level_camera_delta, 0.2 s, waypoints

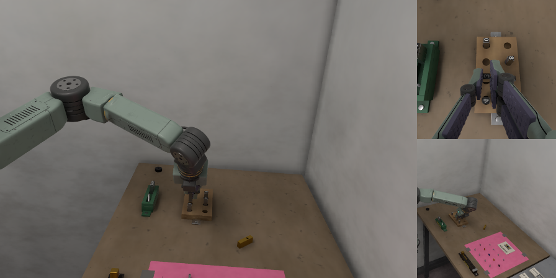R -15 488 861, 2 78 62, 100 -1 -2, 10. Base. Camera 1355, 3 36 93, 100 -7 0

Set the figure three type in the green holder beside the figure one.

R492477501500500500497 B500500500
